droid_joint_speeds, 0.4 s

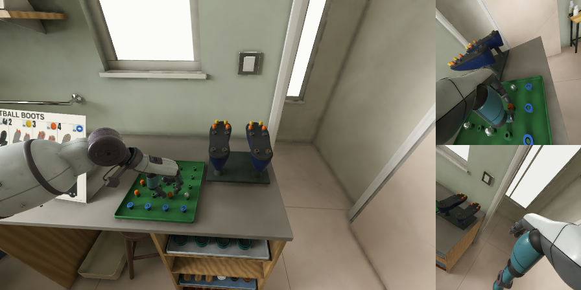R joints 105 82 -17 124 -84 110 -142, 469 -433 469, 0 0 -100, 100 0 0, 119, tips 21 -14 152, 30 130 154, 6 130 155. L joints 87 66 -62 122 83 -57 -11, 616 194 34, 1 -1 -100, -48 88 -1, 9, tips 22 -37 153, 23 -79 154, 9 -54 92. Torso joints 368. Base. Head 3 36. Camera 244 5 513, 81 4 -59, 5 -100 0

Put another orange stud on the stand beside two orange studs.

[0.00, 0.00, 0.00, 0.00, 0.00, 0.00, 0.00, 0.00, 0.000, 0.000, 0.000, 0.000, 0.000, 0.000, 0.000, 0.000, 0.000, 0.00, 0.00, 0.00, 0.00, 0.00, 0.00, 0.00, 0.95, -0.001, -0.013, 0.000, 0.000, 0.006, 0.000, 0.000, 0.000, 0.000, 0.000, 0.000, 0.000, 0.000, 0.00, 0.00]
